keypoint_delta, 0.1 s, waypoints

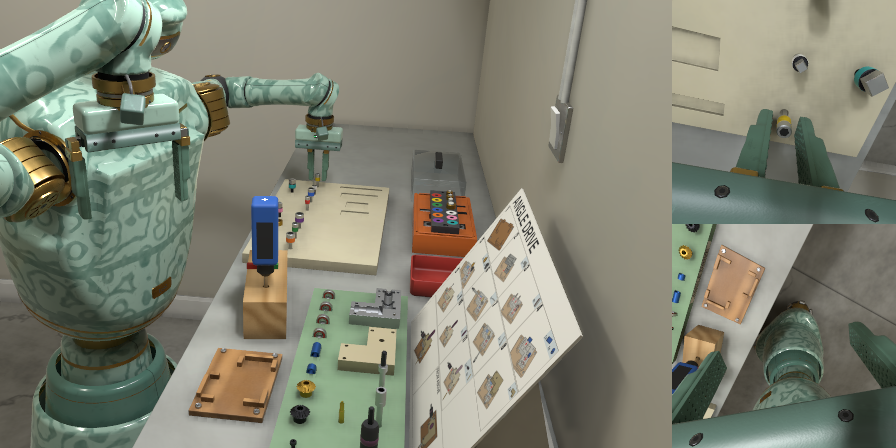R -235 319 780, 1 100 0, -83 0 -56, 110. L -22 578 1613, 0 100 1, -99 0 13, 22. Base. Camera 631, 2 40 92, 100 -4 0

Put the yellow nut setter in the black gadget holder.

R501501500498500500500499498 L501499501519501495476501500 B500500500
